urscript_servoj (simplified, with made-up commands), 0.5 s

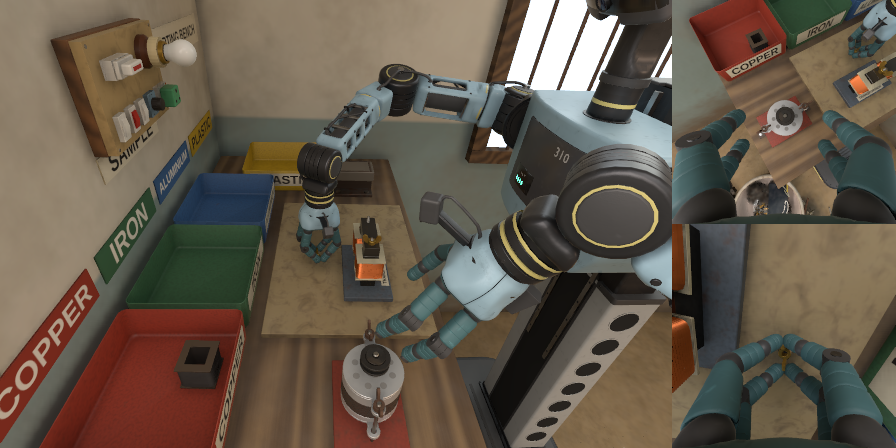R joints 97 19 -109 79 100 -75 46, 521 -64 37, 0 0 -100, 98 21 0, 0, tips 19 -8 131, 19 6 131, -19 8 130, -19 -8 130. L joints 83 93 -56 129 -76 79 -82, 419 290 250, 45 -29 -85, -53 -85 1, 80, tips 19 48 131, 19 -48 131, -19 -48 131, -19 48 131. Torso joints 670. Base. Camera 535 562 564, -7 -81 -58, -100 5 4
right: servoj([1.6970, 0.3321, -1.9050, 1.3830, 1.7431, -1.3033, 0.7957])
right: rq_move(255)
right: set_thumb([0.019, -0.008, 0.131])
right: set_index([0.019, 0.006, 0.131])
right: set_middle([-0.019, 0.008, 0.130])
right: set_ring([-0.019, -0.008, 0.130])
left: servoj([1.4446, 1.6158, -0.9712, 2.2511, -1.3245, 1.3724, -1.4348])
left: rq_move(73)
left: set_thumb([0.019, 0.048, 0.131])
left: set_index([0.019, -0.048, 0.131])
left: set_middle([-0.019, -0.048, 0.131])
left: set_ring([-0.019, 0.048, 0.131])
set_torso([0.670])
set_base([0.000, 0.000, 0.0000])

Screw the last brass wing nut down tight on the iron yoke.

right: servoj([1.6896, 0.3331, -1.9064, 1.3822, 1.7371, -1.2956, 0.7951])
right: set_thumb([0.019, -0.001, 0.127])
right: set_index([0.019, -0.005, 0.125])
right: set_middle([-0.019, -0.002, 0.126])
right: set_ring([-0.019, 0.003, 0.125])
left: set_thumb([0.019, 0.049, 0.131])
left: set_middle([-0.019, -0.049, 0.131])
set_base([0.000, 0.000, -0.0002])
